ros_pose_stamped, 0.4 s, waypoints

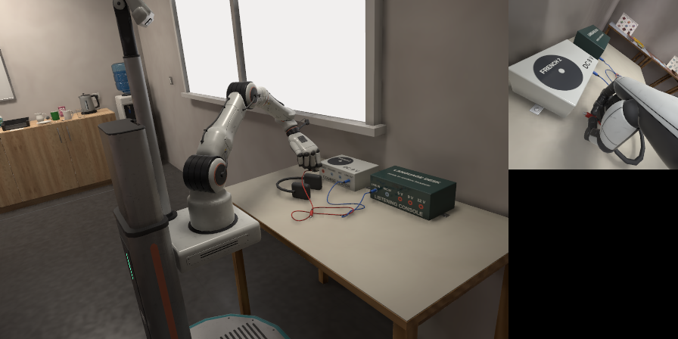R 668 217 52, 6 0 -100, -4 -100 0, 0, tips 26 54 154, 27 78 156, 9 64 89, -14 61 79, -31 60 72. Base. Camera -334 -1039 660, 46 82 -34, 85 -52 -10
pose: {position: {x: 0.6676, y: 0.2168, z: 0.0520}, orientation: {x: -0.999, y: 0.020, z: -0.029, w: 0.001}}
gripper: {position: 0.0000}
thumb: {thumb_x: 0.0256, thumb_y: 0.0539, thumb_z: 0.1535}
index: {index_x: 0.0272, index_y: 0.0779, index_z: 0.1555}
middle: {middle_x: 0.0093, middle_y: 0.0643, middle_z: 0.0893}
ring: {ring_x: -0.0140, ring_y: 0.0611, ring_z: 0.0794}
little: {little_x: -0.0312, little_y: 0.0596, little_z: 0.0719}
base: {forward: 0.0000, left: 0.0000, turn_left: 0.000}

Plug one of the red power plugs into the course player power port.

pose: {position: {x: 0.6873, y: 0.1968, z: 0.0350}, orientation: {x: -0.999, y: 0.003, z: -0.038, w: 0.001}}
thumb: {thumb_x: 0.0298, thumb_y: 0.0764, thumb_z: 0.1413}
index: {index_x: 0.0303, index_y: 0.0572, index_z: 0.1420}
middle: {middle_x: 0.0094, middle_y: 0.0644, middle_z: 0.0894}
ring: {ring_x: -0.0142, ring_y: 0.0614, ring_z: 0.0790}
little: {little_x: -0.0307, little_y: 0.0596, little_z: 0.0719}
